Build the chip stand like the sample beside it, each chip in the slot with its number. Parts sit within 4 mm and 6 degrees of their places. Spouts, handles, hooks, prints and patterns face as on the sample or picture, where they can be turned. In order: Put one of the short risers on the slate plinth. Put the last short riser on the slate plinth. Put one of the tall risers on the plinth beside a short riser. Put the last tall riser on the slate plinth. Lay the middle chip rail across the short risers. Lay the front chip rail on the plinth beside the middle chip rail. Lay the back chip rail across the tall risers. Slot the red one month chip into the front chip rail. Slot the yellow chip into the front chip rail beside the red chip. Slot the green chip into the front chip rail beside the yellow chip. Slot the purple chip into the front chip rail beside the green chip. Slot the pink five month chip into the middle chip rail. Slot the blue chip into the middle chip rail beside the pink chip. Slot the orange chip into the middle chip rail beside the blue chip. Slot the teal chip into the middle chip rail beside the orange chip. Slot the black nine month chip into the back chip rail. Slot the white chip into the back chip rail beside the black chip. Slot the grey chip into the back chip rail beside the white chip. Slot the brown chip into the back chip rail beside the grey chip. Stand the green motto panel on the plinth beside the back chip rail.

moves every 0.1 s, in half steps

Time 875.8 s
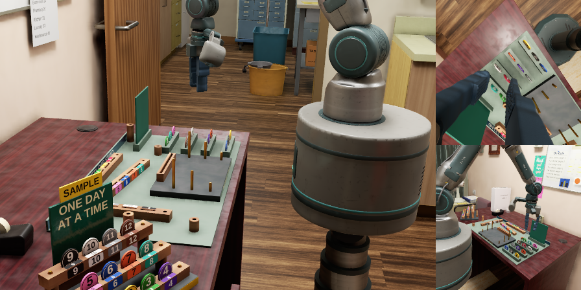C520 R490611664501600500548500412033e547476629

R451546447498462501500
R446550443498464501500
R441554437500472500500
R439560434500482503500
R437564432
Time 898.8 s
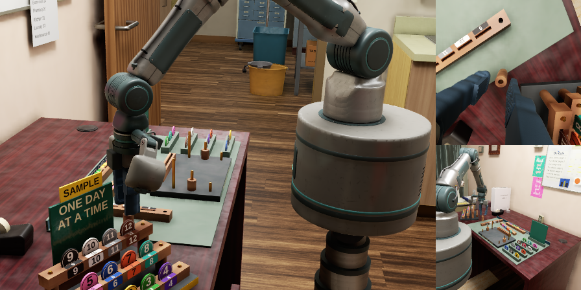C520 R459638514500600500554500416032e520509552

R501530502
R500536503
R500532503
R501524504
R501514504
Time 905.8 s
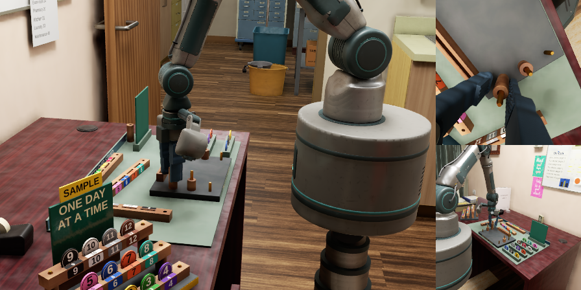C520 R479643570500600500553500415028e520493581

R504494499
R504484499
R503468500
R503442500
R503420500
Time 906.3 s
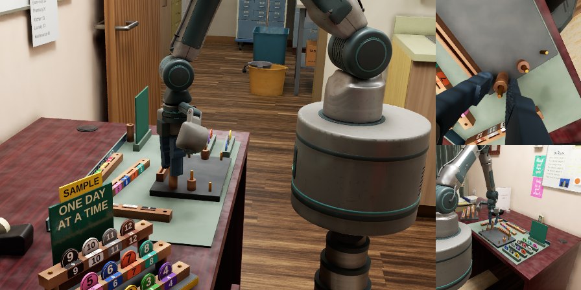C520 R479637570500600500553500415028e524489581

R501402502
R499394506
R497388513
R492388519500500500504
R484394528500502500500
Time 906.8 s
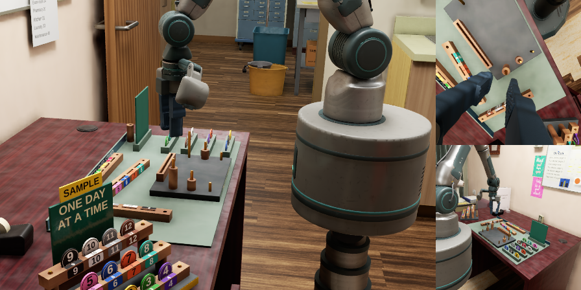C520 R478611571500600500553500415031e541476587

R476404537500510500500
R467422548498528501500
R462442554498548504500
R457466558498560504500
R454480561499564506500
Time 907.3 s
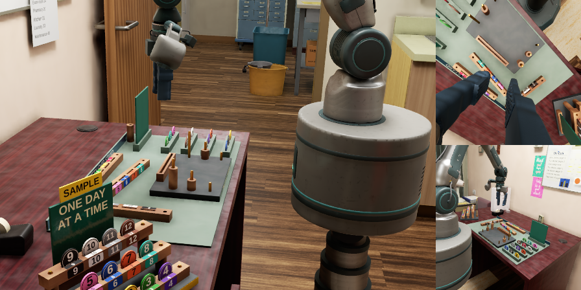C520 R469594583497600499526500404032e547472593

R454496561499566506500
R457504558501566507500
R459510554502566506500
R462512552502566506500
R465518552502564506500
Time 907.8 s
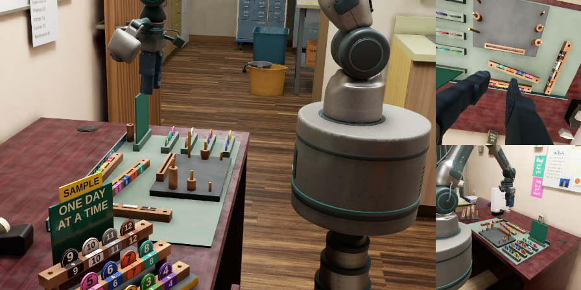C520 R458595597494600502469500405032e540475598

R466520551503564507500
R469522548505566506500
R470522545505566506500
R471524547504566505500
R472524548504566505500
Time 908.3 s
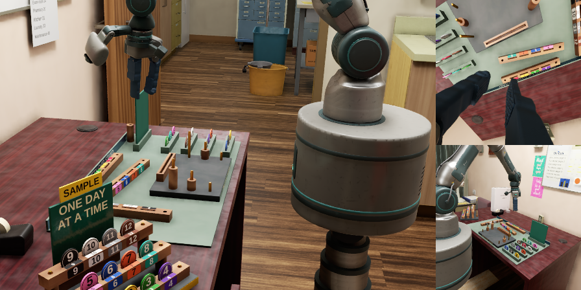C520 R449601609493599510422500438032e531481601

R474524547507566505500
R477524545508564504500
R477526545507564502500
R478526546507566502500
R480528545506566501500
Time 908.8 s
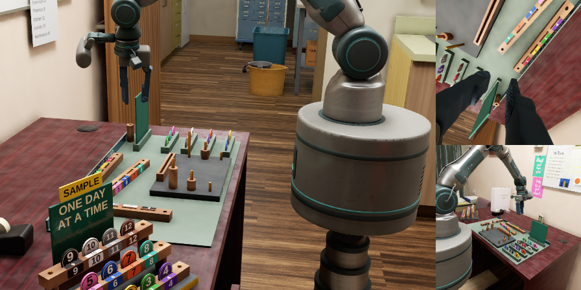C520 R442608621499598518400501491032e521490604

R481526546506566501500
R481528546506566501500
R482528548507564499500
R484530547506564498500
R485528548506564498500
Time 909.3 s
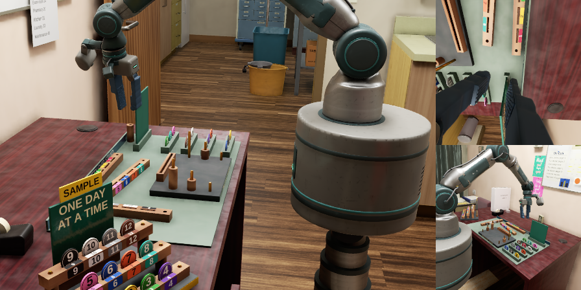C520 R437616633511597520412501547032e511503610

R486530550506566498500
R488530551506566498500
R489532553505564496500
R491530556503564495500
R494532559502564496500
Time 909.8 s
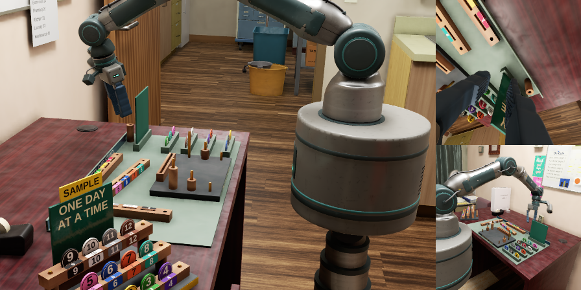C520 R433625646525596513452500588032e502521619

R496532562502564496500
R502532568502564496500
R507530572501562494500
R517526574502550496500
R524522568500534497500
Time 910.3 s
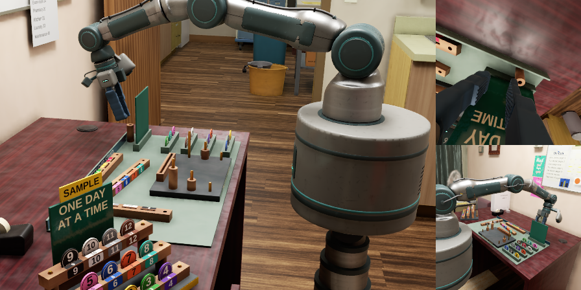C520 R434633663533595498504500600032e499543633

R526514551500516500500
R525508534
R517502515
hold
hold
